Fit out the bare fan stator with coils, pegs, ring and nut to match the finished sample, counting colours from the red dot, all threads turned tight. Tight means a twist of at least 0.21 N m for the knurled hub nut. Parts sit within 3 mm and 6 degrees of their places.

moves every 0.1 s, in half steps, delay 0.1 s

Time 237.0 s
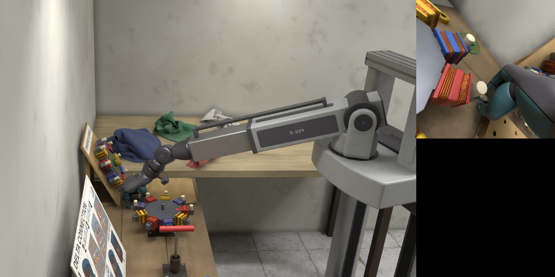C524 R449753648498599511404501473007t515529622i515566623m506536586r491532578l482532570e498693649

Rl500501502
Rt500502500i500498500l500501501
Rt500505500i501495499l500500501
R497502503i501495499
Rt500505500
R496502502t500505500i500502501
Rt500505500i499504501l500501500
Rt500505500i499503501
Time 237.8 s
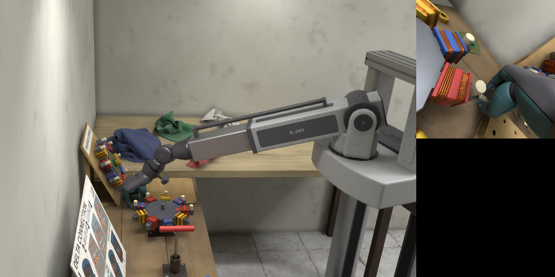C524 R449753648498599511404501473001t515534622i516564622m506536586r491532578l482532570e498693650

Rt500506500i500499500
Rt500506499i500496499
Rt500506499i501495499
Rt500506499
R494502500500498497500t501504498i500499500m500500499
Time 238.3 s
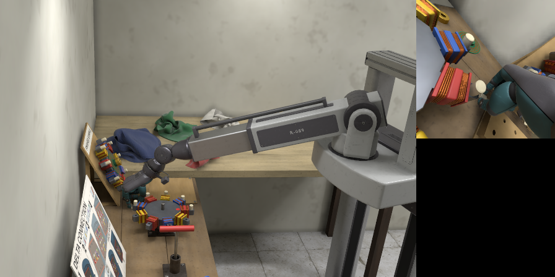C524 R449753648498599511404501474000t515537623i516562622m506536587r491532578l482532570e498693650

R494502500501498493500t501507497i500497500m500498496r500499496l501499497
R494502500502500494500l501499496
Ri501494499m500498496r500499496
Ri501494499m500498496r500499496l501500497
Rt500506498m500498496r500499496l501500498
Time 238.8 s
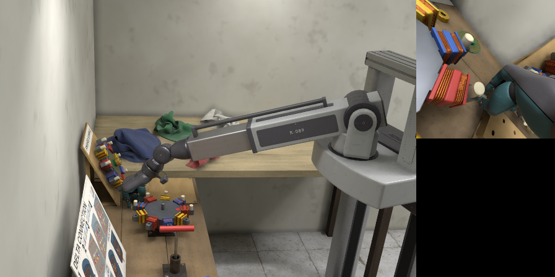C524 R449753648500599512404503474000t515539622i516562622m506535583r491530574l483531565e497693649

Rm500498496r500499496l501500498
Rm500499496r500499496l500500498
hold
Rm501499496r500500497
hold
R498498499
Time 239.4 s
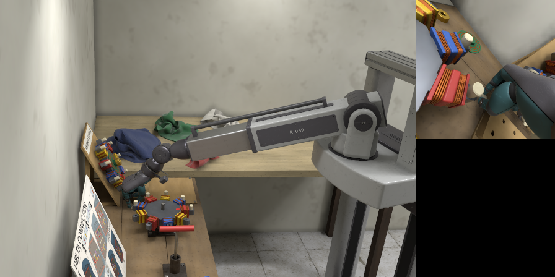C524 R449753648500599512404503473000t515539622i516561622m507533578r492529569l483530561e497692649

R500496497
R501496490t500505499i500497500m500500499l501501502
R502496486497498500500
R509496489496496499500m500501500r500501500
R515496497496496499500l500500502
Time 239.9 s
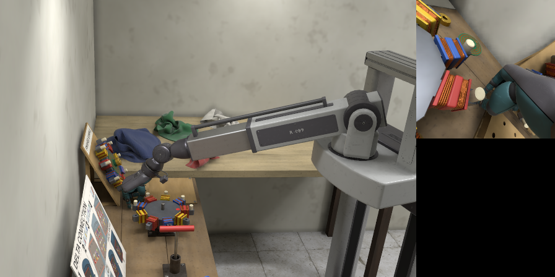C524 R449752646501599510404503472000t515539622i516561622m507533577r492530570l483531561e497691649

R526496504493496496500
R536498510491496495500
R547500513493496496500
R553500511494494498500
R556498511500492500500
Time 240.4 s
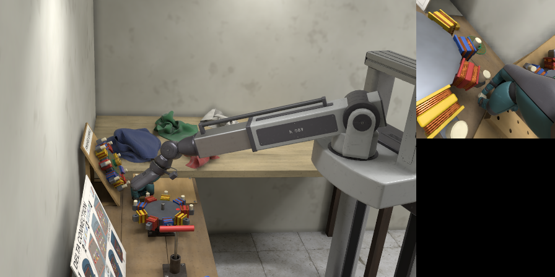C524 R460751648503600504405504468000t515539622i516561622m507534578r492530570l483531562e506691653

R558496515507492501500
R557496522509488502500
R554494535509482502500
R545494549506476502500
R537496555504470501500
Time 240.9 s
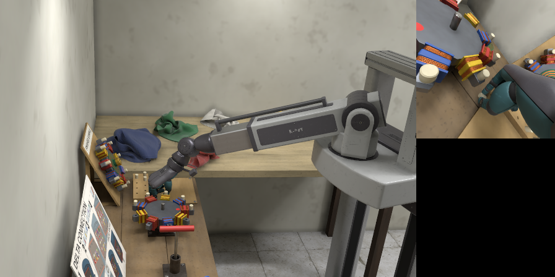C524 R474749656499599510411504455000t515539622i516561622m507534578r492530570l483531562e520689660

R531500560503466500500
R525500560503464500500
R519502558500462500500
R516502553500462500500
R511502546501462498500
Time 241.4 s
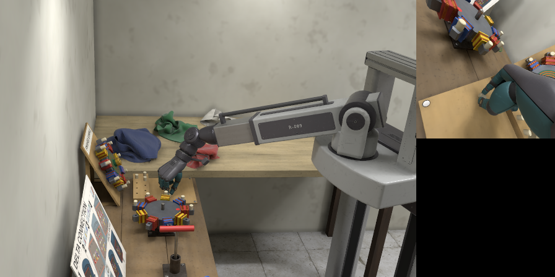C524 R481749671494599510430503429000t515539622i516561622m507534578r492530570l483531562e521689678

R507502535501462498500
R504504527500466497500
R500506518500472497500
R499504510501482498500
hold
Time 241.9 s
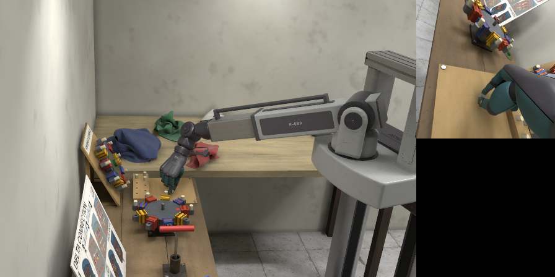C524 R482750678493599508452504412000t515539622i516561622m507534578r492530570l483531562e516690688

hold
hold
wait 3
R497500497
hold
R498500499
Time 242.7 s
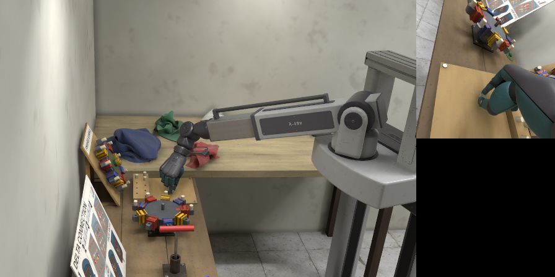C524 R482750677493599509452504412000t515539622i516561622m507534578r492530570l483531562e516690688

hold
hold
R498504499
R500508500
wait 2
R498502499
hold
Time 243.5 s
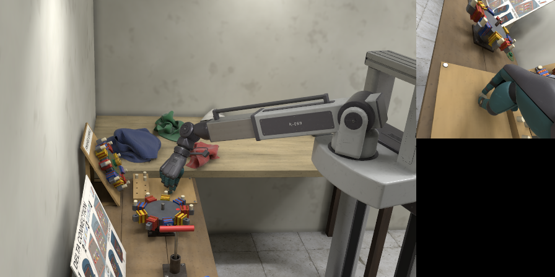C524 R482751677493599508452504412000t515539622i516562622m507534578r492530570l483531562e516691688

Rt500503499i500497500m500500501
Rt500501500i500499500m500500501r500499500
R498500499t500499500i500501500m500500499r500500501l500500499
Rm500500499r500500499l500500499
Rt500499500i500501500r500500499l501500500
